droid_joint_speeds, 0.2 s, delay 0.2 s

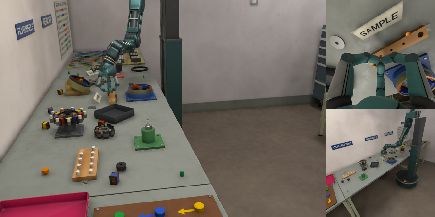R joints -68 24 74 -28 -68 -135, 309 436 833, 0 1 -100, -90 -44 -1, 6, tips 0 -12 136, 10 6 136, -10 6 136. Torso joints 727. Base. Camera 301 2089 1321, -16 -93 -34, -98 18 -2

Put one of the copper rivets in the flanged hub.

[-0.46, -0.34, 0.63, -0.05, -0.20, -0.10, 1.00, 0.000, 0.000, 0.000, 0.000, 0.000, 0.000, 0.000, 0.000, 0.000, 0.000, 0.000, 0.000, 0.00]
